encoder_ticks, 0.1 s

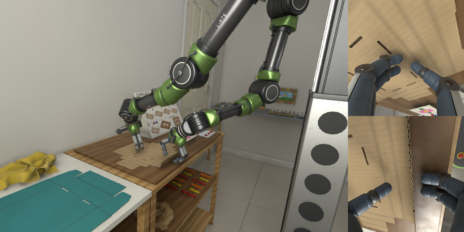R joints -52 1 71 -58 -48 -99, 426 71 799, 26 1 -97, -96 -4 -26, 43, tips 0 -31 130, 12 30 130, -12 30 130. L joints -4 28 39 51 -46 122, 611 83 814, -12 -27 -96, 79 -61 7, 15, tips 0 17 145, 12 -14 146, -12 -16 147. Torso joints 764. Base. Camera -34 796 1195, 52 -83 -22, -84 -54 6
1454,2065,2860,1388,1502,926,43,0,-31,130,12,30,130,-12,30,130,2002,2364,2490,2631,1520,3436,15,0,17,145,12,-14,146,-12,-16,147,764,0,0,2048

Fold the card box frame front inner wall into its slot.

1474,2084,2837,1388,1521,917,44,0,-31,130,12,31,130,-12,30,131,2004,2384,2422,2682,1537,3370,19,0,18,145,12,-24,153,-12,-15,147,762,0,0,2048
